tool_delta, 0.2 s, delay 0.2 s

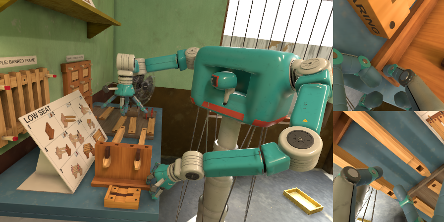R -159 282 806, 1 100 -4, 6 4 100, 24, tips 0 -19 123, 97 0 108, 0 19 123, -95 0 110. L -16 474 595, -61 68 41, -79 -52 -32, 5, tips 0 0 123, 19 0 91, 0 -19 91, -19 0 91. Base. Camera 505, 3 31 95, 99 -10 0

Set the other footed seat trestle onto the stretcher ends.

R499567493497502568501t500500500i500500501m500500500r498500498 L501500502500500500501t500501501i499500501m500499500r501500501
